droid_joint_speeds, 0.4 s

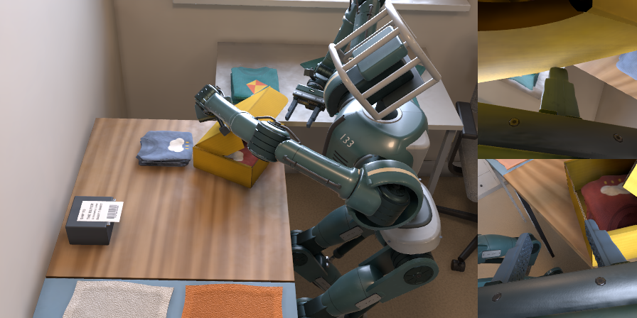R joints 16 135 -85 139 -154 -57 19, 193 -295 115, 46 81 -36, 87 -50 -1, 65. L joints 108 -19 -117 51 -23 52 147, 448 -264 139, -16 -60 -78, 96 9 -26, 0. Torso joints 258. Base. Camera 432 1168 1220, -3 -75 -66, -100 1 3

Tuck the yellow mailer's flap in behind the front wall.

[-0.05, -0.40, 0.00, 0.01, 0.35, 0.29, -0.36, 0.50, -0.01, -0.01, 0.00, -0.03, 0.00, 0.01, -0.01, 0.99, 0.001, 0.000, 0.000, 0.000]
